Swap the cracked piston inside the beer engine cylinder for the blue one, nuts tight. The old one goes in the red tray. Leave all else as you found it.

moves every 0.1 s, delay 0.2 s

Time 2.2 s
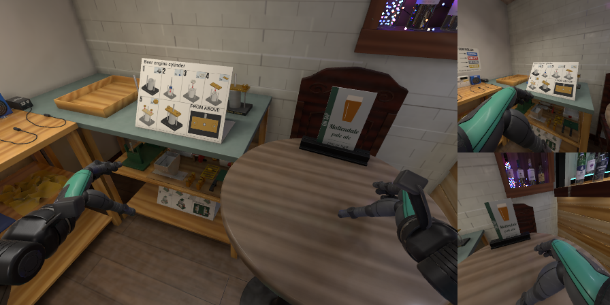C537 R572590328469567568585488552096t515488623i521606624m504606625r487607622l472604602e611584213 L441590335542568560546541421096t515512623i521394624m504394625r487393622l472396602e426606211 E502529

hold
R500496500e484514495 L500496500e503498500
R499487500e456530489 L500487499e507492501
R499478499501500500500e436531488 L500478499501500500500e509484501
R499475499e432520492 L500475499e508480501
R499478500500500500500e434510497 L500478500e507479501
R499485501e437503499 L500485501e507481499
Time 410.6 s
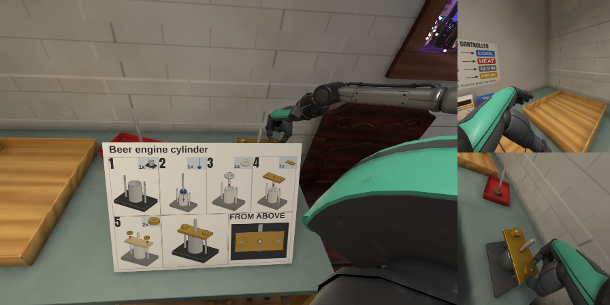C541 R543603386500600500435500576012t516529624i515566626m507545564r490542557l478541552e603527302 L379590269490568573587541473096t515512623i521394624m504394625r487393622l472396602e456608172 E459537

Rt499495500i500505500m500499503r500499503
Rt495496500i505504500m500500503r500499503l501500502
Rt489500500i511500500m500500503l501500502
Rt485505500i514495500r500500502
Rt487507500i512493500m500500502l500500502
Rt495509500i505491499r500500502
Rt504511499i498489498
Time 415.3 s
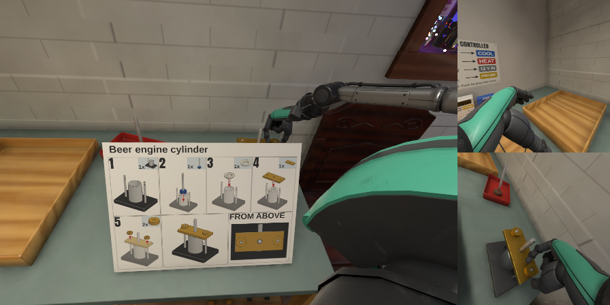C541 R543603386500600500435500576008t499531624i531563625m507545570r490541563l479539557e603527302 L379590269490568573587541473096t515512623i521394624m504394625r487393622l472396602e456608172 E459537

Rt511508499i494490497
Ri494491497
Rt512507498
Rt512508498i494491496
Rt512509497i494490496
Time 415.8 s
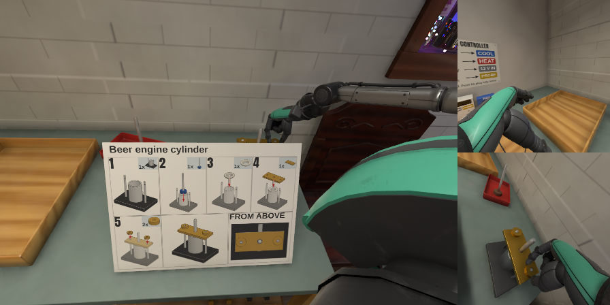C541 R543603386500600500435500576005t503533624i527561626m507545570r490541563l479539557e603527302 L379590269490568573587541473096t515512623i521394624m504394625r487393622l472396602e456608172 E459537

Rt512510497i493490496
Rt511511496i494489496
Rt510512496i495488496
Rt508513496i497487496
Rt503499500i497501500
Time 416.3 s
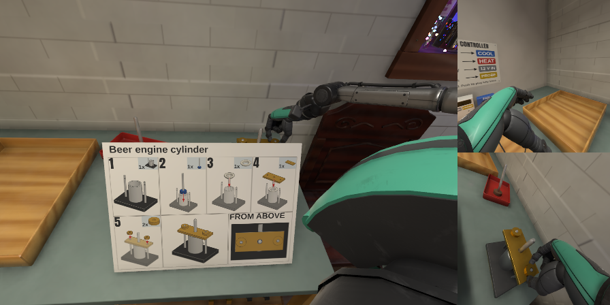C541 R543603386500600500435500576010t513530624i518565626m507545570r490541563l479539557e603527302 L379590269490568573587541473096t515512623i521394624m504394625r487393622l472396602e456608172 E459537

Rt501496500i498504500
Rt500495500i500504500
Rt496497500i503503500
Rt490500500i510499500
Rt485505500i514495500
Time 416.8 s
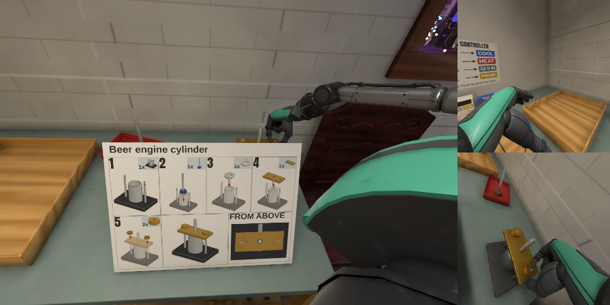C541 R543603386500600500435500576017t515525624i516569626m507545570r490541563l479539557e603527302 L379590269490568573587541473096t515512623i521394624m504394625r487393622l472396602e456608172 E459537

Rt486507499i513493499
Rt493509499i506492499
Rt503511499i499490498
Rt509513499i494487497
Rt512508500i494490498
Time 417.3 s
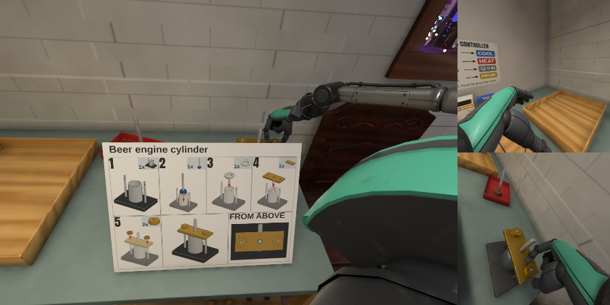C541 R543603386500600500435500576006t499533623i531562625m507545570r490541563l479539557e603527302 L379590269490568573587541473096t515512623i521394624m504394625r487393622l472396602e456608172 E459537

hold
Rt510507499i494492497
Rt511508498i494491496
Rt511508497i493491496
Rt512509497i494491496
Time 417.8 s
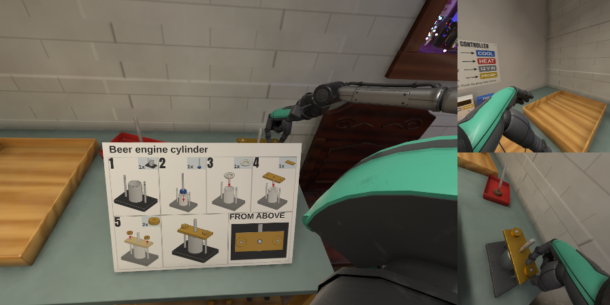C541 R543603386500600500435500576004t504534624i527561626m507545570r490541563l479539557e603527302 L379590269490568573587541473096t515512623i521394624m504394625r487393622l472396602e456608172 E459537

Rt512510496i494490496
Rt511511496i495489496
Rt510512496i496488496
Rt504499500i496500500
Rt503497500i498502500
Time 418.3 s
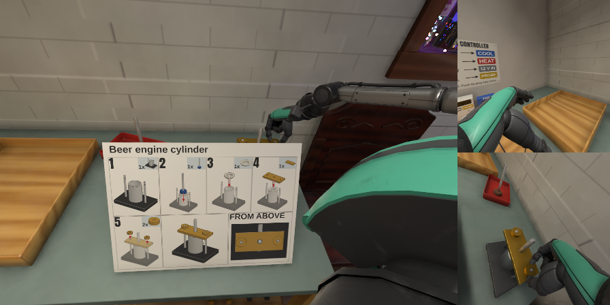C541 R543603386500600500435500576010t512530624i518565626m507545570r490541563l479539557e603527302 L379590269490568573587541473096t515512623i521394624m504394625r487393622l472396602e456608172 E459537

Rt501495500i499504500
Rt499497500i502503500
Rt492499500i507501500
Rt487503500i513497500
Rt485507500i514494500
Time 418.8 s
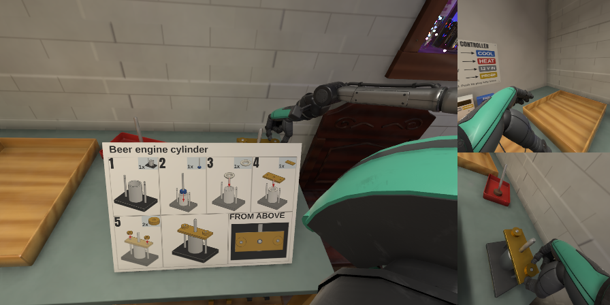C541 R543603386500600500435500576017t515525624i516569626m507545570r490541563l479539557e603527302 L379590269490568573587541473096t515512623i521394624m504394625r487393622l472396602e456608172 E459537

Rt490508499i509492499
Rt499510499i502491498
Rt507512499i495488497
Rt510513499i493487497
Rt510507500i494491498
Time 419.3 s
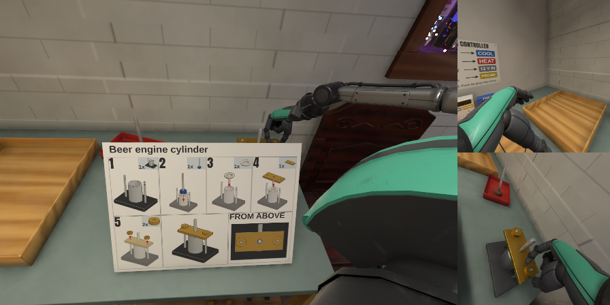C541 R543603386500600500435500576003t500535623i530560625m507545570r490541563l479539557e603527302 L379590269490568573587541473096t515512623i521394624m504394625r487393622l472396602e456608172 E459537

Rt510507499
Rt511507498i494491496
Rt512508497i494491496
Rt512509497i493491496
Rt512510497i493490496
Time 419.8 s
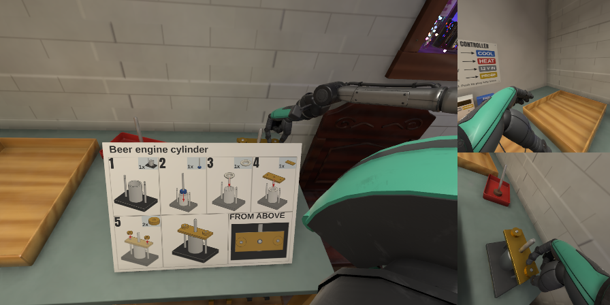C541 R543603386500600500435500576005t504533624i526561626m507545570r490541563l479539557e603527302 L379590269490568573587541473096t515512623i521394624m504394625r487393622l472396602e456608172 E459537

Rt512511496i494489496
Rt511512496i495488496
hold
Rt504499500i498501500
Rt501496500i499504500
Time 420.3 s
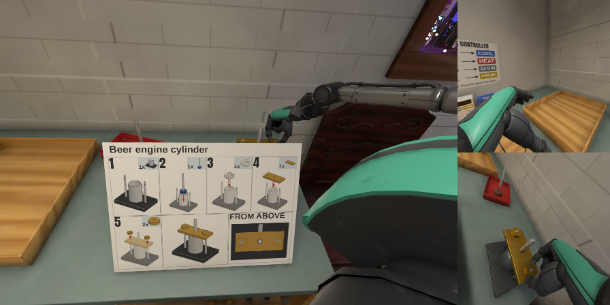C541 R543603386500600500435500576011t513529624i516565626m507545570r490541563l479539557e603527302 L379590269490568573587541473096t515512623i521394624m504394625r487393622l472396602e456608172 E459537

Ri500504500
Rt495497500i505502500
Rt489501500i511498500
Rt485505500i515494500
Rt487508500i512493500
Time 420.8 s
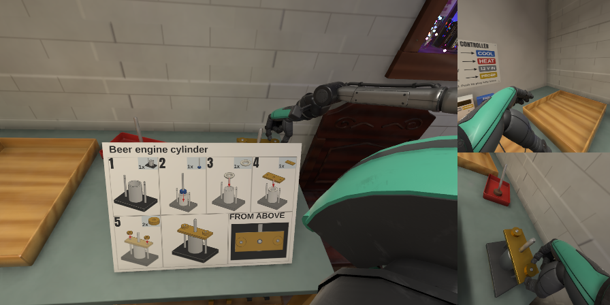C541 R543603386500600500435500576017t513525624i518570626m507545570r490541563l479539557e603527302 L379590269490568573587541473096t515512623i521394624m504394625r487393622l472396602e456608172 E459537

Rt495509499i505492499
Rt504512499i497489498
Rt510513498i493487496
Rt511508499i493490497
hold
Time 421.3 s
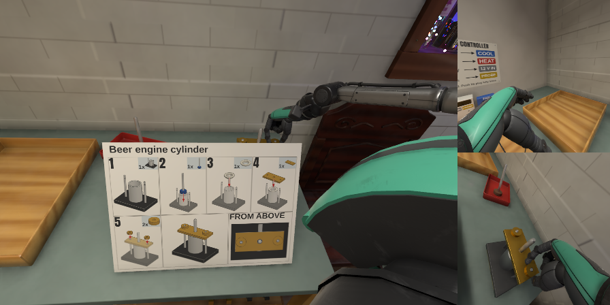C541 R543603386500600500435500576003t501535624i530560625m507545570r490541563l479539557e603527302 L379590269490568573587541473096t515512623i521394624m504394625r487393622l472396602e456608172 E459537

Rt511508499
Rt511508498i494491496
Rt512509497i493491496
Rt513509497i493490496
Rt513511496i494489496
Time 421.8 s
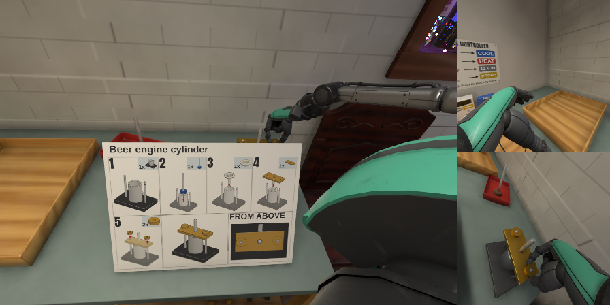C541 R543603386500600500435500576006t504533624i526562626m507545570r490541563l479539557e603527302 L379590269490568573587541473096t515512623i521394624m504394625r487393622l472396602e456608172 E459537

Rt512512496i495488496
hold
Rt505500500i497499500
Rt502497500i499502500
Rt500496500i499504500
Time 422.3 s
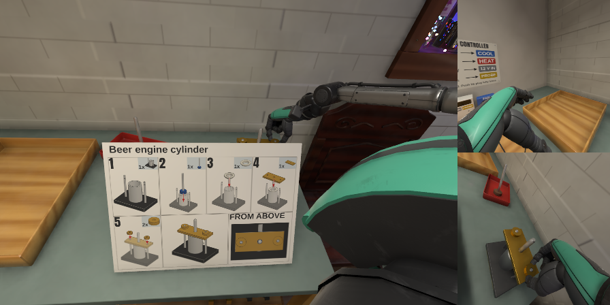C541 R543603386500600500435500576011t515529624i516566626m507545570r490541563l479539557e603527302 L379590269490568573587541473096t515512623i521394624m504394625r487393622l472396602e456608172 E459537

Rt497497499i503502499
Rt491500500i508500500
Rt486504500i514496500
Rt486507500i514493500
Rt492508499i508492499
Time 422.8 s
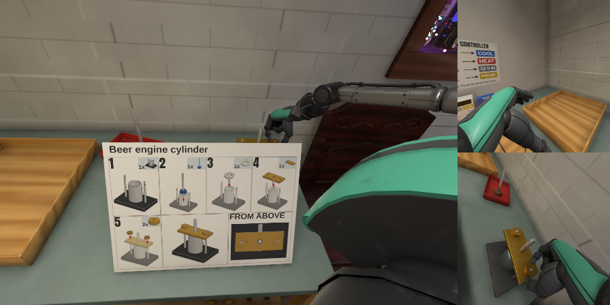C541 R543603386500600500435500576017t510525624i520569626m507545570r490541563l479539557e603527302 L379590269490568573587541473096t515512623i521394624m504394625r487393622l472396602e456608172 E459537

Rt501510499i500490498
Rt507512499i494488497
Rt509512499i493488497
Rt510508500i494491498
Rt511507499
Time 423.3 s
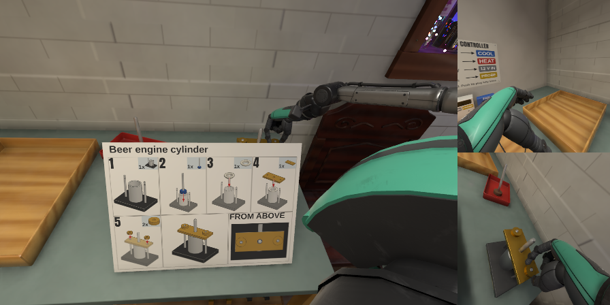C541 R543603386500600500435500576002t501535624i529559625m507545570r490541563l479539557e603527302 L379590269490568573587541473096t515512623i521394624m504394625r487393622l472396602e456608172 E459537

Rt512508498i495492496
Rt512508497i494491496
Rt512509497i493491496
Rt512510496i493490496
Rt511511496i494489496
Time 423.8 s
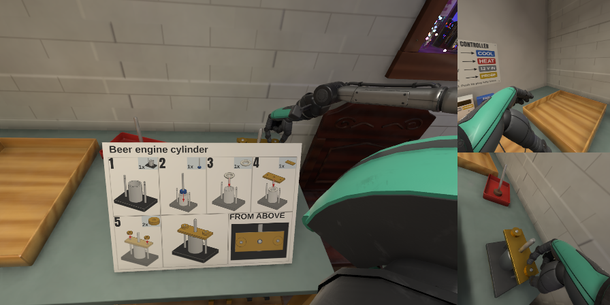C541 R543603386500600500435500576008t507531624i524563626m507545570r490541563l479539557e603527302 L379590269490568573587541473096t515512623i521394624m504394625r487393622l472396602e456608172 E459537

Ri496488496
Rt507513496
Rt502498500i498502500
Rt501495500i499505500
Rt499495500i501504500
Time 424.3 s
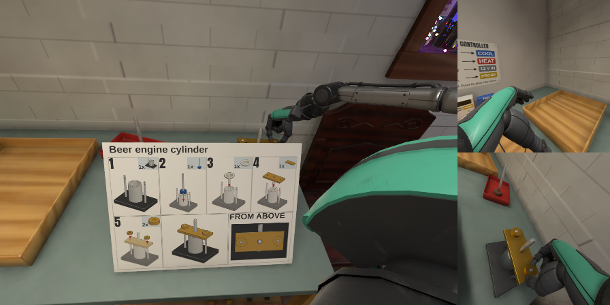C541 R543603386500600500435500576011t515529624i516565625m507545570r490541563l479539557e603527302 L379590269490568573587541473096t515512623i521394624m504394625r487393622l472396602e456608172 E459537

Rt494498500i506502500
Rt488502500i512498500
Rt485506500i514494500
Rt488508500i510492500
Rt497509499i503491499
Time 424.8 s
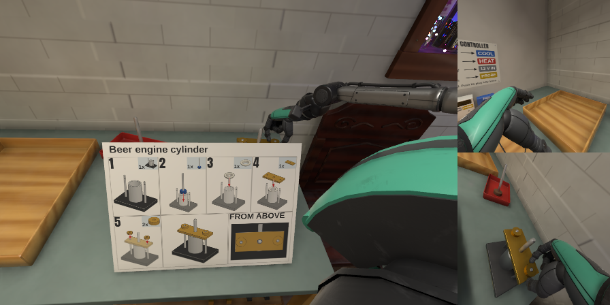C541 R543603386500600500435500576014t505527624i526567626m507545570r490541563l479539557e603527302 L379590269490568573587541473096t515512623i521394624m504394625r487393622l472396602e456608172 E459537

Rt505512499i496489498
Rt510513498i493487496
Rt510508499i494491497
Rt510507499
Rt511507499i495492497
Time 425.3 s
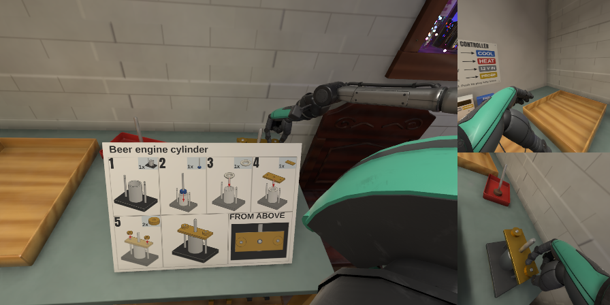C541 R543603386500600500435500576002t502535624i528560625m507545570r490541563l479539557e603527302 L379590269490568573587541473096t515512623i521394624m504394625r487393622l472396602e456608172 E459537

Rt511508498i494491497
Rt512508497i493491496
Rt512509497i493490496
Rt512511496i494489496
Rt511512496i496488496
